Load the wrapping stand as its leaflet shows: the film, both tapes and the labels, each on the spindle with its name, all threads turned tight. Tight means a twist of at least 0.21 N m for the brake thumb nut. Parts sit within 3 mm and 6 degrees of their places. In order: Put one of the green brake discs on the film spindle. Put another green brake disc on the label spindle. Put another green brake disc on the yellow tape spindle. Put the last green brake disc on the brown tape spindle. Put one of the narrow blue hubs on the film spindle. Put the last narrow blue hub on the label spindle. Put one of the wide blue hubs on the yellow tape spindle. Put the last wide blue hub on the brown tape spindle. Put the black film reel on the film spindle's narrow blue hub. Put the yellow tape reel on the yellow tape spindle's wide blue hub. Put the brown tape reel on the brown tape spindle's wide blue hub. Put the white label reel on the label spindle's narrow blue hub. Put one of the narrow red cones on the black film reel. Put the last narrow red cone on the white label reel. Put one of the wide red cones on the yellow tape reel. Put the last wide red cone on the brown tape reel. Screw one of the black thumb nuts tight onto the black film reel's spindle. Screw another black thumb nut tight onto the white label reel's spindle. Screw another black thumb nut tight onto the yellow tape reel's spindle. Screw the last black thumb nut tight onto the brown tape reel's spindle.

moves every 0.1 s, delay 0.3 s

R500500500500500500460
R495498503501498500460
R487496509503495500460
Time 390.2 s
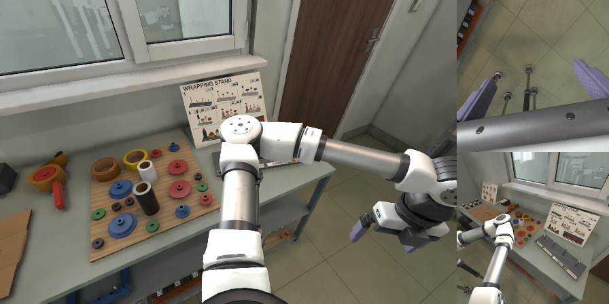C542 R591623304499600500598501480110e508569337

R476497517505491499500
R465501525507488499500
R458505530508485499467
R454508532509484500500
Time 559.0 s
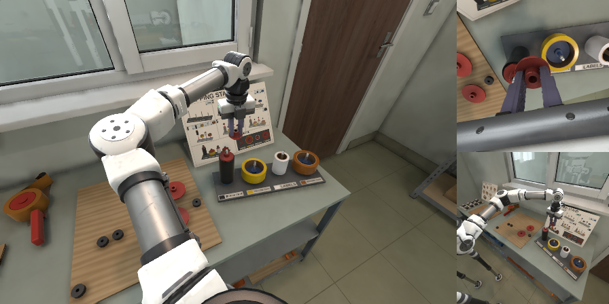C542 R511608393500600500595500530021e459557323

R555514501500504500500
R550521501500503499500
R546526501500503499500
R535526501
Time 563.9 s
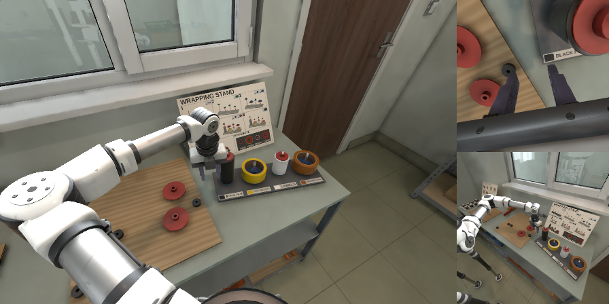C542 R479638366500600500598500521042e425571291

R450515507
R458512508
R469508508
R483503505
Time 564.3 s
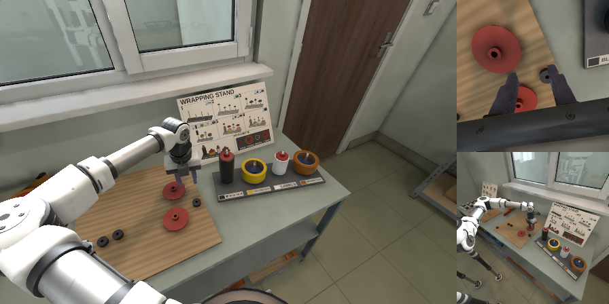C542 R458646366500600499598500521042e422575284

hold
hold
hold
R500509501
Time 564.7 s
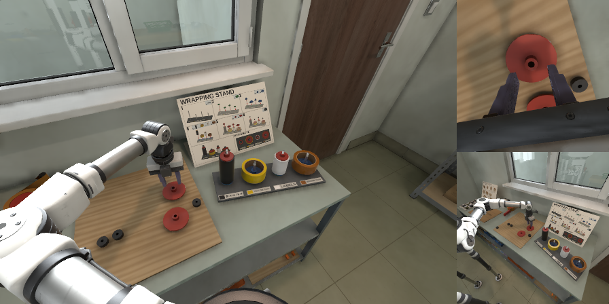C542 R447648369501600499598500521042e421576283

R500517502501500501500
R500521502
R500518501
R500516500
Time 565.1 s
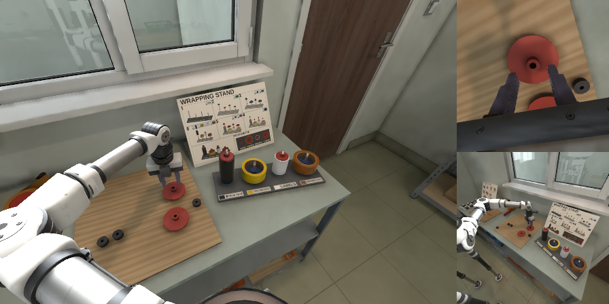C542 R447652369500600500598500521042e421578284

R500514500
R500509500
hold
hold
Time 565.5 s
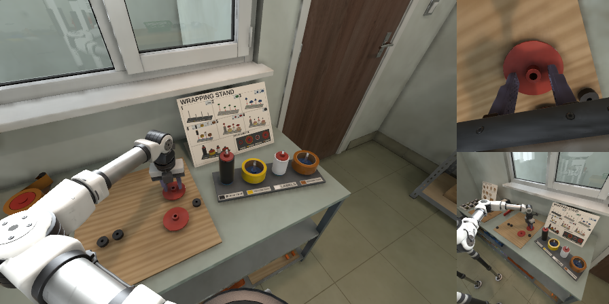C542 R447658369499600500598501521042e422581284

R500500500500500500495
hold
hold
R500500500500500500495
hold
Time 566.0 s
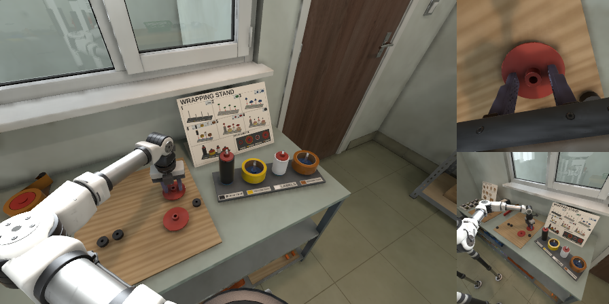C542 R447659369499600500598500521037e422581284

R500500500500500500495
hold
R500500500500500500495
hold
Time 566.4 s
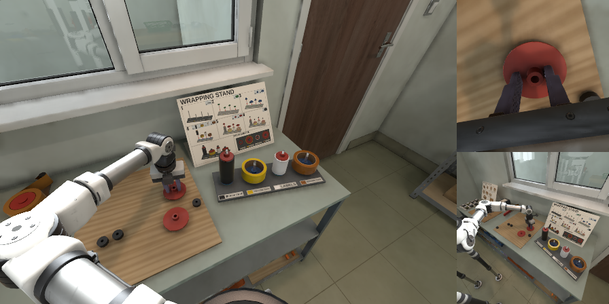C542 R447659369499600500598500521027e422581284

R500500500500500500495
hold
hold
hold
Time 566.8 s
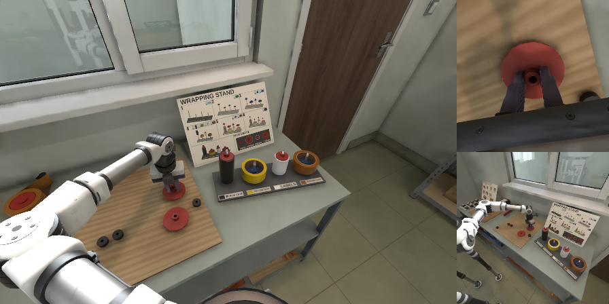C542 R447659369499600500598500521021e422581284

R500500500500500500495
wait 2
R501489499e499497498
R503478498e497492497
R512473494
R523476489
R536478485
R544478483
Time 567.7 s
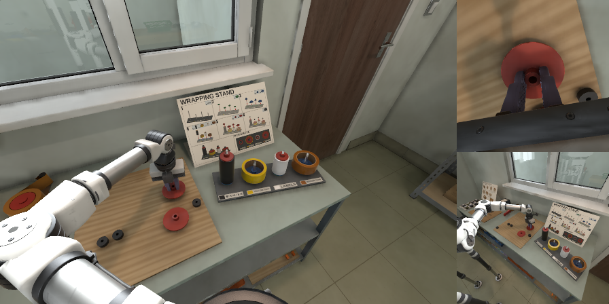C542 R448654369499600501598501521020e421579283

R549479482
R551480484
R552481486
R552482489
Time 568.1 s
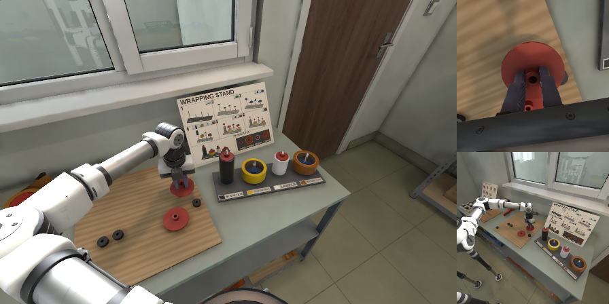C542 R463645363499600501598501521020e421573283

R553483492499500499500
R554484496
R554485502e521497533
R554486507e527496537
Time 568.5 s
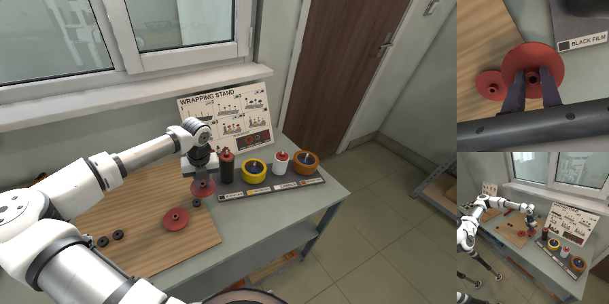C542 R483638358499600501598501521020e425569291

R552488516e531497539
R549489524
R542492533
R536495541
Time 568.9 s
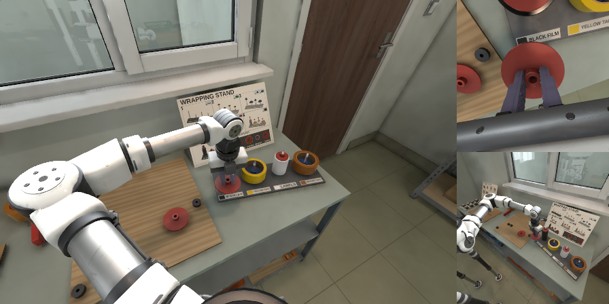C542 R505631359499600500598501521020e436566305

R527498547
R520500549
R511501542
R506501533
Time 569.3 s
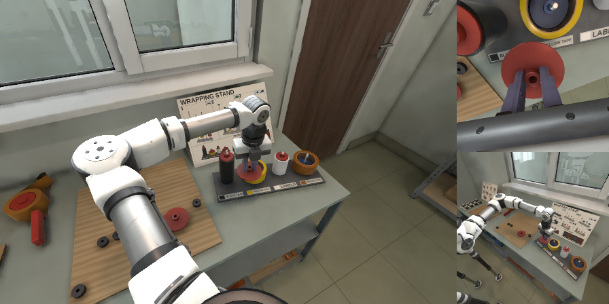C542 R521629373499600500598501521020e452567320

R501501519
hold
hold
hold
